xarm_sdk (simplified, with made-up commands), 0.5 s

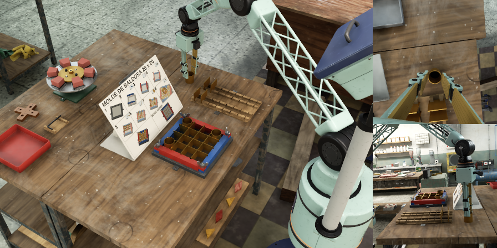R 913 -407 63, 1 -1 -100, -26 -97 0, 45. Base. Camera -54 1171 1403, 39 -62 -68, -85 -53 0
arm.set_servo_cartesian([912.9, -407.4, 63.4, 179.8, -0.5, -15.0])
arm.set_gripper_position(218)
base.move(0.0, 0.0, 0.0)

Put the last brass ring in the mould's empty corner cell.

arm.set_servo_cartesian([905.8, -397.2, 112.7, 179.8, -0.5, -15.0])
arm.set_gripper_position(163)
base.move(0.0, -0.1, 0.0)
